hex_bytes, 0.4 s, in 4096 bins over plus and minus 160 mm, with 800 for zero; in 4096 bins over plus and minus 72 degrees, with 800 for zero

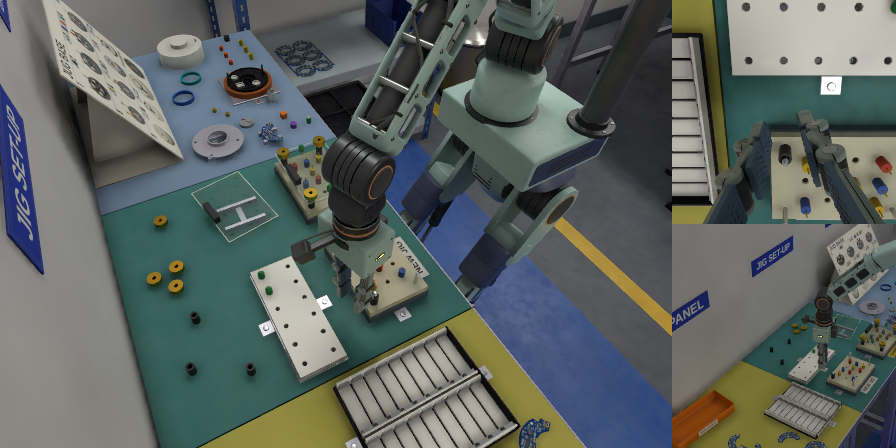R 29 658 401, 0 100 0, -68 0 73, 28. Base. Camera 756, 0 77 64, 100 0 0

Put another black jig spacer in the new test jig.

C4F9058078027FD98CCC5800800800
